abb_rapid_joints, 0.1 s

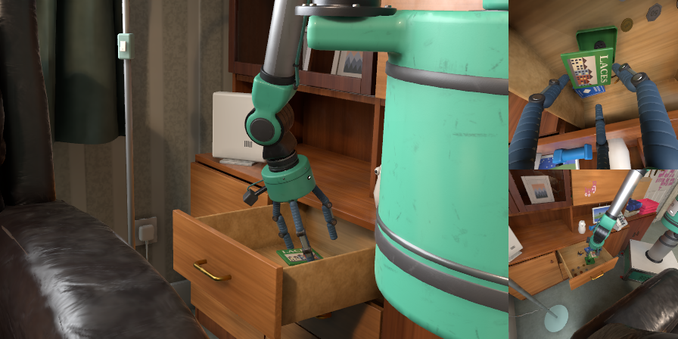R joints -33 58 39 63 -49 28 103, 696 307 88, 21 -29 -93, 44 88 -18, 97. Torso joints 110. Camera -642 167 574, 95 19 -23, 20 -98 2
MoveAbsJ [-33.1,57.9,38.9,62.8,-49.0,28.4,103.0], vmax, fine, tool0;
g_MoveTo 96.8;
Set_torso [109.9];

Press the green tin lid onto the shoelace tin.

MoveAbsJ [-33.8,61.5,37.0,59.9,-47.1,29.4,101.6], vmax, fine, tool0;
g_MoveTo 87.0;
